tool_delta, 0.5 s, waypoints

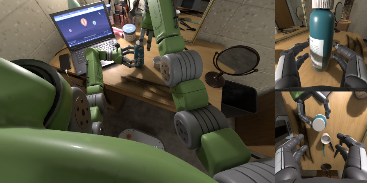R 54 430 488, 0 100 -1, 32 1 95, 89, tips 19 -55 147, 18 51 147, -18 50 147, -18 -50 147. L -2 558 495, 97 19 12, 12 -1 -99, 65, tips 19 40 147, 18 -41 147, -18 -43 147, -18 40 146. Camera 642, 0 91 43, 100 0 0

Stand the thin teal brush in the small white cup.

R431504541500500500465t500516493i500478484m500477484r500523484 L500502445500493500531t500516499i500485499m500488500r500516500
